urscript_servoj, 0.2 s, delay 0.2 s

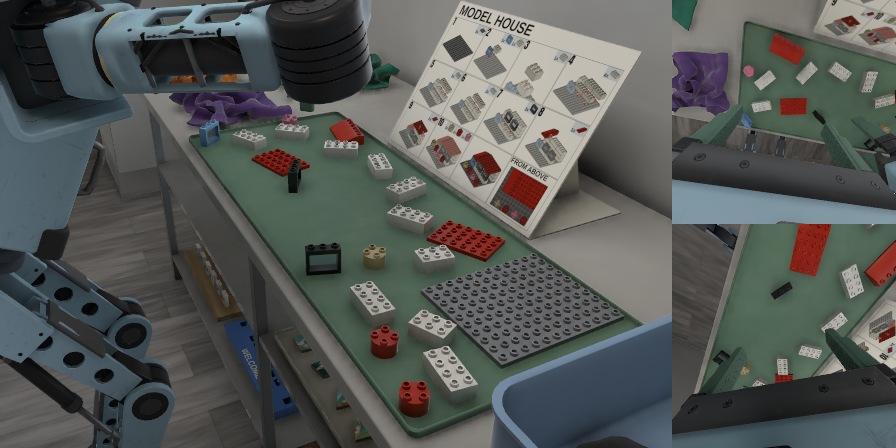R joints 125 51 -81 120 102 -101 -61, 421 -221 184, 0 -1 -100, 75 66 0, 110. L joints 144 8 -94 83 116 -93 74, 471 -18 267, 0 0 -100, 0 -100 0, 110. Torso joints 403. Base. Camera 21 -1085 490, 38 78 -50, 90 -44 0
servoj([2.1776, 0.8980, -1.4161, 2.1020, 1.7745, -1.7556, -1.0613]) # right
rq_move(0) # right
servoj([2.5089, 0.1414, -1.6397, 1.4416, 2.0302, -1.6297, 1.2996]) # left
rq_move(0) # left
set_torso([0.403])
set_base([0.000, 0.000, 0.0000])

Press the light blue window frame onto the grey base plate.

servoj([2.1739, 0.8749, -1.4158, 2.1083, 1.7737, -1.7506, -1.0317]) # right
rq_move(93) # right
servoj([2.4962, 0.1564, -1.6466, 1.4503, 2.0173, -1.6219, 1.2904]) # left
set_base([0.000, 0.000, 0.0002])
